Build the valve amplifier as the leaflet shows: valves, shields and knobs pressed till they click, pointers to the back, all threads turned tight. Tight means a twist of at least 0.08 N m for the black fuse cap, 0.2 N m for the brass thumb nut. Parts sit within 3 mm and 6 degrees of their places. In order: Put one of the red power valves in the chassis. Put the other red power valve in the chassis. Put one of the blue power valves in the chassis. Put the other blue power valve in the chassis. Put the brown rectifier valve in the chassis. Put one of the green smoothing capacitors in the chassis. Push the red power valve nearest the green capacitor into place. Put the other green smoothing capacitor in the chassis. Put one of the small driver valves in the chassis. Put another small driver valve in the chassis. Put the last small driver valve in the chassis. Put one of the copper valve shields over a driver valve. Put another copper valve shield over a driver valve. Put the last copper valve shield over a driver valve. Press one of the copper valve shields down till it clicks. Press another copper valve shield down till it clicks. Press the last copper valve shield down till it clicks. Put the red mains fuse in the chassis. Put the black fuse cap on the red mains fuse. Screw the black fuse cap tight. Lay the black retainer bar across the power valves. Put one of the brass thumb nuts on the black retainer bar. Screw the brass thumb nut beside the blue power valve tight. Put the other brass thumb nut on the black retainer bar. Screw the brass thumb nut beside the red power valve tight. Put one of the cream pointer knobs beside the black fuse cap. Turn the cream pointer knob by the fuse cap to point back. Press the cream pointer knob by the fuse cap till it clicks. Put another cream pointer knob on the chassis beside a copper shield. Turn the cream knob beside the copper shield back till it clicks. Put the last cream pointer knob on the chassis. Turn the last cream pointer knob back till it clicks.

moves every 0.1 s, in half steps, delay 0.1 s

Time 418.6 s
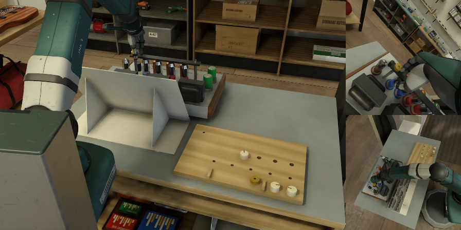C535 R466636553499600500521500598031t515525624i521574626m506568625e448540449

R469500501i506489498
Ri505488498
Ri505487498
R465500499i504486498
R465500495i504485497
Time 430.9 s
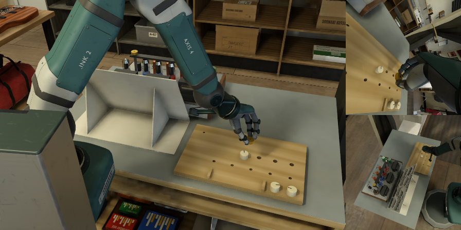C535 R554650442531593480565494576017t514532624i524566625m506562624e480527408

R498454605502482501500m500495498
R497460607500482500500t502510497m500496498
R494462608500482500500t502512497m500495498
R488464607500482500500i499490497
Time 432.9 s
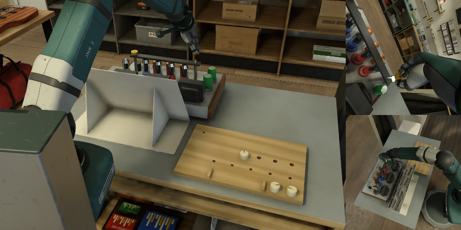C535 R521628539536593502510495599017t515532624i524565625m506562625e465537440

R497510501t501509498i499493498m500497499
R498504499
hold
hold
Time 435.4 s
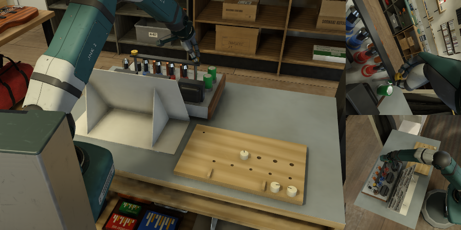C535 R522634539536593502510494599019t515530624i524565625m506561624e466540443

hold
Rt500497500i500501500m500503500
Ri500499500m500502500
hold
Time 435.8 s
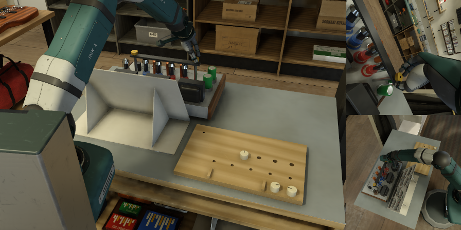C535 R522635539536593502510494599027t514525624i524569625m506567624e466540443

Rm501501501
Rt501500500m501501501
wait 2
R500500500502506505500
R502500501501512512500
R504502500502520519500
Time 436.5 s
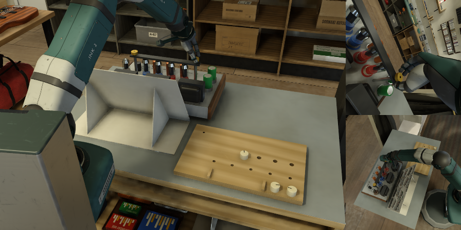C535 R522635539535594502512493599028t515525624i524568625m507568625e466540443

R504502500502524523500
R504500500504526524500
R503500499504528524500
R503502499504528524500
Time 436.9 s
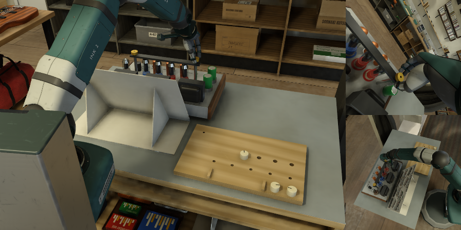C535 R522635539520598500529495596028t515525624i524568625m507568625e468542444

R504502500502528523500
R504502500502524519500
R499502502502516514500
R482500509501506507500
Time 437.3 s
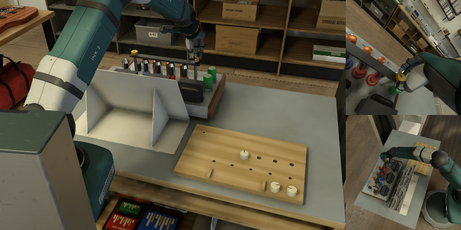C535 R522636539505600499546498589028t515525624i524568625m507568625e469544444

R467500513499498502500
R462500502500494500500
R467500485
R484498482
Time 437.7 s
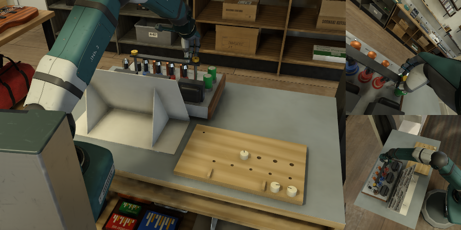C535 R516636540500600500549500587028t515525624i524568625m507568626e467543445

R502500486500502500500
R520500494m499498499
R531500499500504500500m499497498
R536500493500506500500m498496498
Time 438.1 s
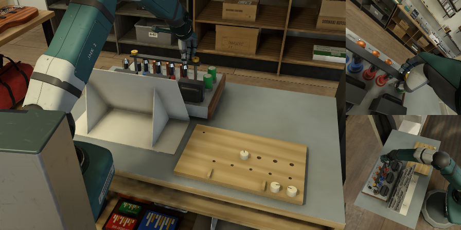C535 R515636538501600500549500587029t515525624i524568625m508571626e466541443

R534500485499506502500m498494498
R529500480500506500500m498491498
R523500480500504500500m498490498
R519500474500504500500m499492498
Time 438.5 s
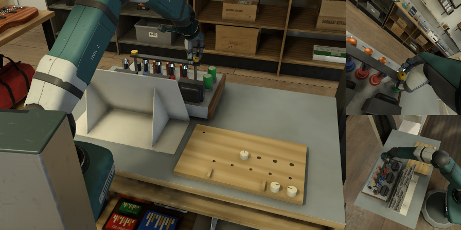C535 R521636537500600500552500586032t515525624i525572626m506572626e469542443

R515502467500504500500i498493499m500494498
R511502467499504502500i497489498m501501500
R509500480i497486498m501504501
R518500524i498487498
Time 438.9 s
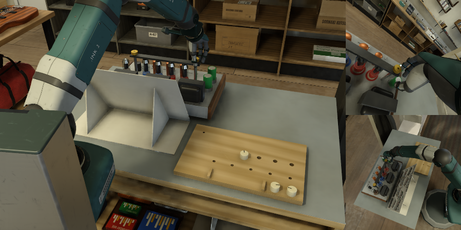C535 R524636532500600500554499584030t515525624i524575626m506564624e470540441

R525500565500498500500i499492499
R517504559500496500500i500498500
R501502527i501504501
R480496500501498498500i501506501
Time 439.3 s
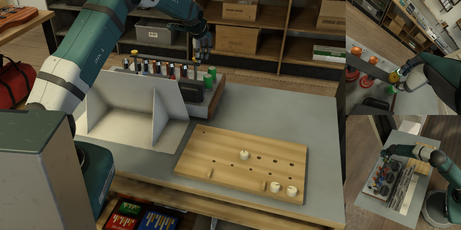C535 R528636541500600499554501584025t515525624i522562624m506568625e472547446

R469496495501496498500
R467500505500496500500t503501500i501502500
R472500518500496500500t505502500
R485500528500496500500
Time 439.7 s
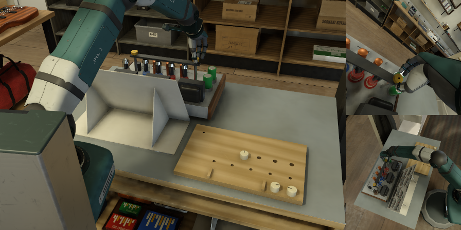C535 R523636541500600500551500586030t512523624i523568625m506568625e470546446

R494500528t505505499
R474500494500498500500t503507499
R451500458500496500500t501508499
R464498454t499503500
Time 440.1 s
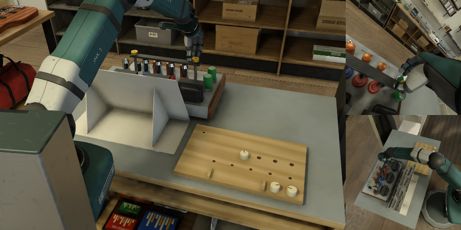C535 R519636544500600499549501587029t517524624i524568625m506568625e469546447

R494498475500502500500t498499500
R520502494t498498500
R531502499499504502500m499496499
R535502492500506500500m498496499
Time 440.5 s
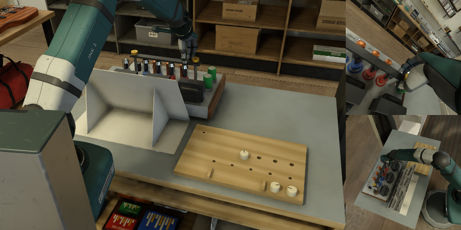C535 R515636539501600500548500588029t516526624i524568625m508571626e466541444

R534502483500506500500m498494499
R529502480500506500500m498491498
R525500481499506502500m499490498
R519500474m500491497
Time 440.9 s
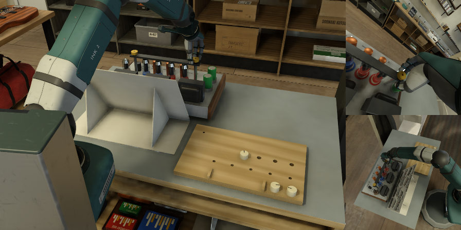C535 R521636537501600500551499586031t516526624i525572626m506572626e469542443

R515500467500504500500i498492499m500494498
R510502469500504500500i497489498m500501500
R507502475i498486498m501504501
R502502486i499486498m501505502
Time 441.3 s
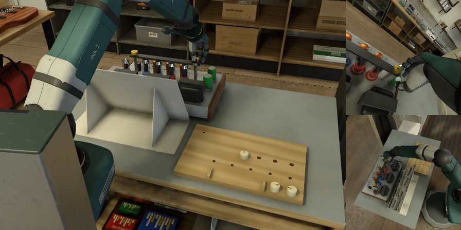C535 R524636532500600500554499584029t516526624i524575626m506564624e469540441

hold
R501500498i500497499
Ri501504501
Ri501506501
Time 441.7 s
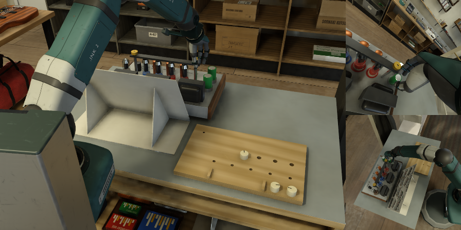C535 R524636530501600500554500584025t516526624i523562624m507568626e469539440

hold
R502500501i500504500
R504500500500502500500i500504501
hold
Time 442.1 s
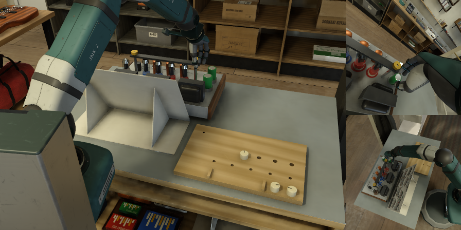C535 R524636530501600500554500584027t516526624i524566625m507568626e470539440

hold
Ri500499500
hold
R508500521500498500500
R523500559
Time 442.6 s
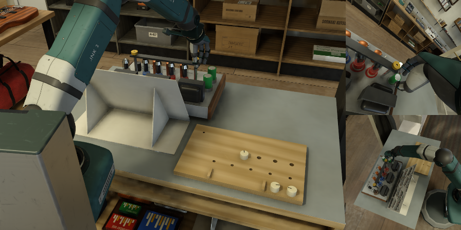C535 R525636530500600500555500584028t516526624i524569626m507568626e470540440

R523502568500498500500
R507502541500498500500
R489498510
R473496496501496498500
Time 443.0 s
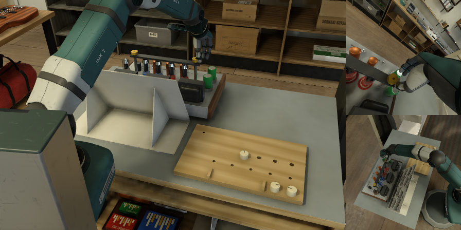C535 R528636541500600499553500584028t514525624i524569626m507568626e472548446

R467500500500494500500
R465500513500494500500
R476500524t505501501
R491500533500498500500
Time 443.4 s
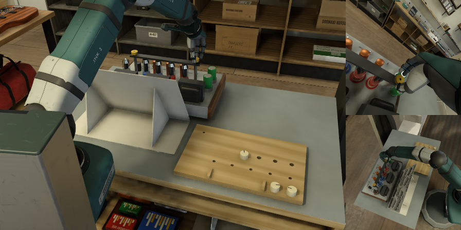C535 R522636542500600500550500586032t512521625i524569626m507568626e470546446

R484502515500498500500t505506500
R457502473500496500500t503510499
R454498452
R480496462t499501500
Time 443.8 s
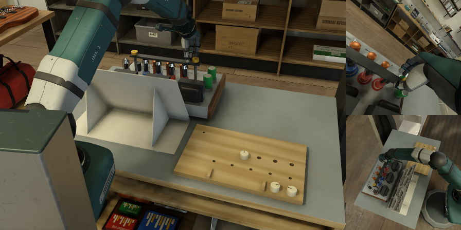C535 R516636541500600500548500588028t517526625i524569626m507568626e468544446

R510502487500502500500t498499500
R527502499499504502500t498498500m499495498
R533502495499506502500
R535502487500506500500m498494498
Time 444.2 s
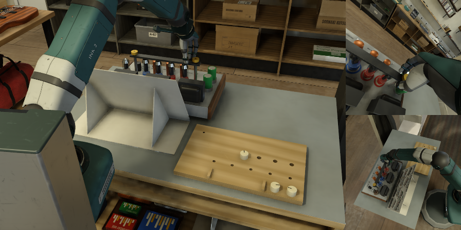C535 R516636539500600500549500587030t516526625i524569626m508573626e467541444

R533502482500506500500m497492498
R526500481m498490498
R521500479500504500500m499491497
R515500472499504502500i499494499
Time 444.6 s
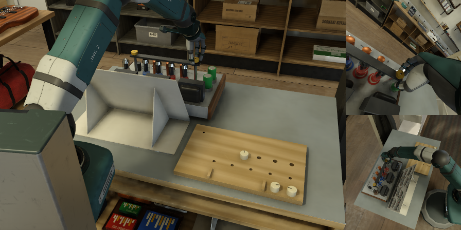C535 R522636536501600500552499585031t516525625i525574626m505567625e469542443

R511502467499504502500i498491499m500499500
R509502471499504502500i498488498m501504502
R513500500i499486498
R526500549500498500500i500490497m501503501
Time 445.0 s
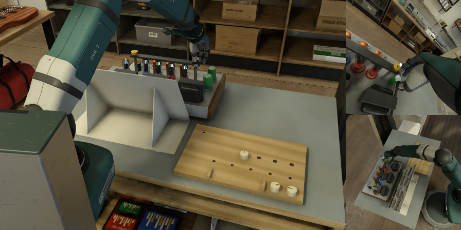C535 R525636531500600500555500584028t516525625i523572626m506565625e470540441

R524502566
R509504542500498500500i500502500
R489498510500498500500i500505502
R474496494501496498500i500505502
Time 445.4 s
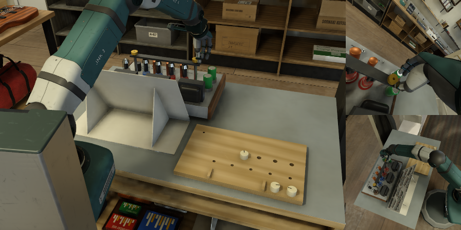C535 R528636541500600500553500585026t514525625i523564624m507568625e472548446

R470500499501496498500
R468500512500496500500
R477500525500496500500t505502500i500501500
R491500533500496500500t506504499
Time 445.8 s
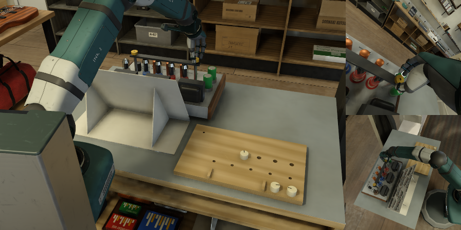C535 R523636541500600500551500586031t511522625i523567626m507568625e470546446

R484502515t505507499
R457500473500496500500t502509498
R454498452t500506499
R480498462500500500500t498500500
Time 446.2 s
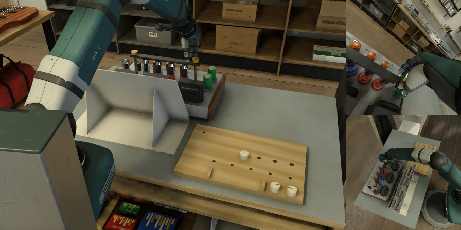C535 R516636541500600500548500588027t518527624i523568626m507568625e468544446

R510502487500504500500
R528502497499504502500
R533502495499506502500m498496499
R536502488t499499500m498495498
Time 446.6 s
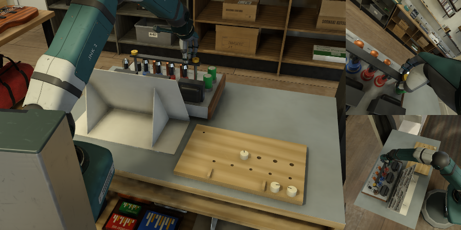C535 R516636539501600500549500587030t516526624i523568626m508573627e467541444

R533502482500506500500m498492497
R526502481m498491497
R521500479500504500500m499491497
R516502470499504502500i499494499
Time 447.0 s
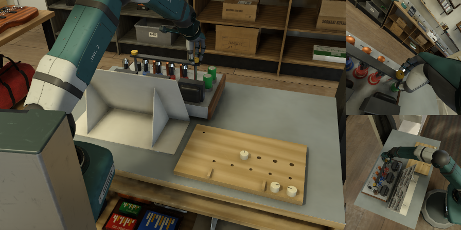C535 R522636536501600500552499585031t515525624i525574626m506568625e469542443

R513502468499504502500i499491498m500500501
R509502471499504502500i499488498m501504502
R513500500i499487498
R524500549500498500500i499490498
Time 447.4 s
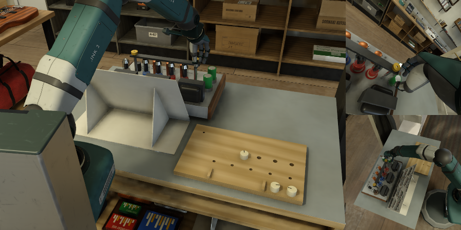C535 R525636531500600500555500584028t515525624i524569625m506567625e470540441

R525502565
R514504537i500502500
R503498508i501505501
Ri501505501
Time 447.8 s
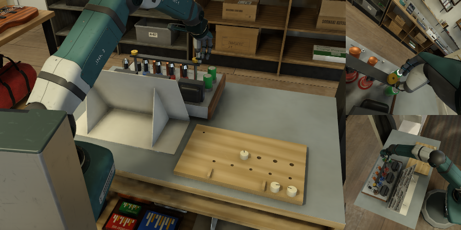C535 R528636540500600500554500584026t515525624i523564624m506568625e472548446

hold
hold
R496500503500498500500
R488500503
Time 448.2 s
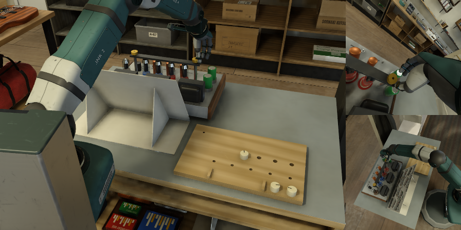C535 R528636540500600500554500584028t515525624i524568625m506568625e472548446

R475500497500496500500
R468500498500496500500
R466500511500494500500t504500501
R477500525t506501500
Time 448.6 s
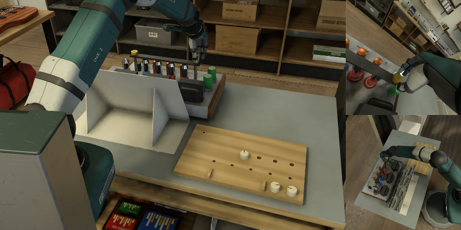C535 R524636540500600500552500586029t511524624i524568625m506568625e471546446

R493500534t506503500
R484500515500498500500t505507499
R457500473500496500500t503510499
R454498452t500506499
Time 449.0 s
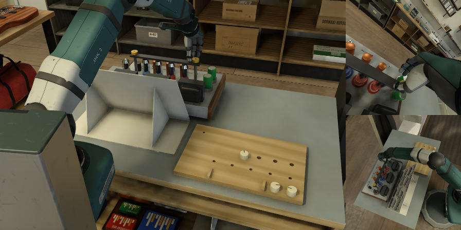C535 R519636544500600500549500587029t517524624i524568625m506568625e469547448

R479498464t498500500
R509502486500502500500
R528504497499504502500
R533502495499506502500m498495499
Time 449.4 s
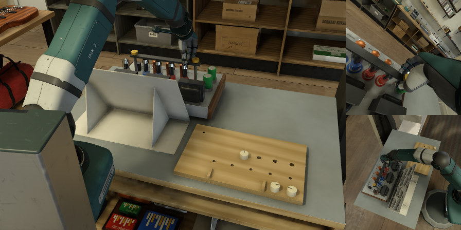C535 R515636539501600501549499587029t516526624i524568625m508572626e466541443

R535502487t499499500
R533502482500506500500m498492498
R526502481m499490497
R521502479497504501500i499497500m499491497
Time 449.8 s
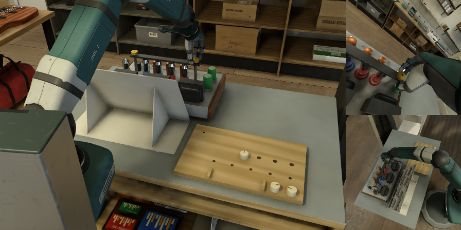C535 R521636537501600501552499586031t515525624i525572626m506571626e469542443

R516502470497504501500i498494500
R513500468500504500500i498491499m500499500
R509502471500504500500i498488498m501503501
R513502500i499487497m501504501
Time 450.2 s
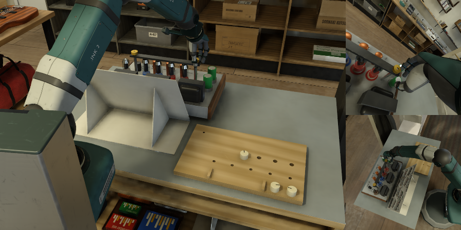C535 R524636532501600500554499584029t515525624i524574626m505564624e470541441

R524500549i499490498
R524502566499498502500m500502501
R509504542i500502501
R490498511501496498500i501505501
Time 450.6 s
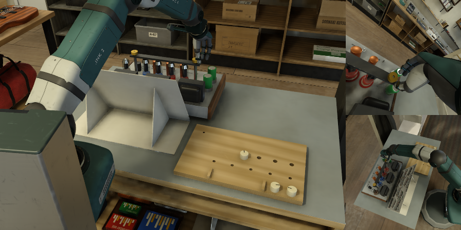C535 R528637541500600499554501584025t515525624i523562624m506568625e472547445

R474496494i501505501
R468500498500496500500
R468500512500496500500t504501500
R477500525500496500500t505502500
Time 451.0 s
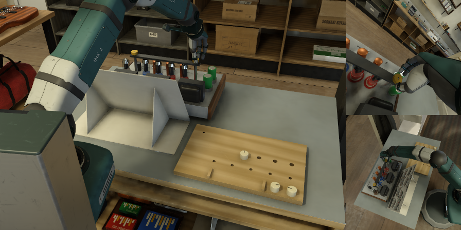C535 R523636540500600500551500586030t511523624i524568625m506568625e471546446

R493500534t506504500
R485502513500498500500t505507500
R457500473500496500500t502509499
R454498452t500505499
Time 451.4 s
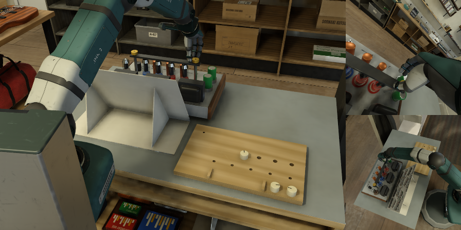C535 R519637544500600500549500587029t518525625i524568625m506568625e469547448

R479498464t498500500
R510502487500502500500t497498500
R528502497499504502500m500495498
R534502494499506502500
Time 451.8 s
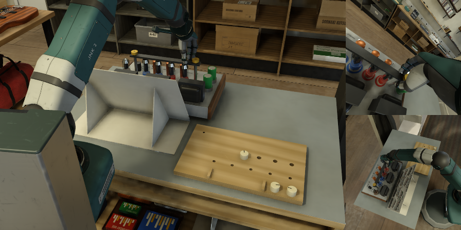C535 R515636539501600500548499588029t516526624i524568625m508572626e466541444

R535502487499506502500m498494498
R533502482500506500500m498491498
R526500481m498490497
R522500477500504500500m499491497
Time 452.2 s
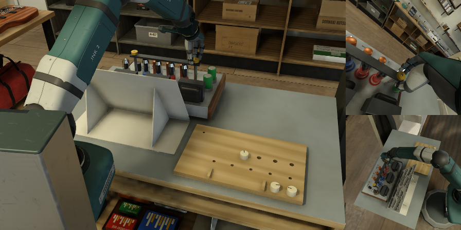C535 R521636537501600500551499586031t515525624i525572626m506571626e469542444

R518502471499506502500i499494499m499493498
R513502467i498491499m500498500
R510502469i497488498m501503501
R507502477500502500500i497484497m501505501
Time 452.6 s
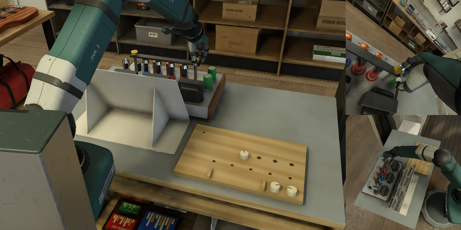C535 R524636532500600500554500584030t515526624i525577627m506564624e469541441

R502500490500502500500i499487497m501504501
Ri500498500m500502501
Ri501504501
Ri501505501
